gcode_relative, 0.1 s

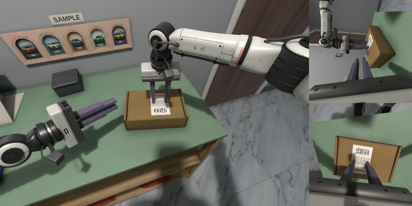R 530 -38 848, 0 0 -100, -3 100 0, 40. L 451 128 919, 65 -75 -17, -26 -1 -97, 13. Base. Head -2 50. Camera 147 -3 1282, 64 -2 -77, -4 -100 0

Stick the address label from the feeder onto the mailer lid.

T1 G91 G1 X-8.2 Y-0.3 Z-0.8
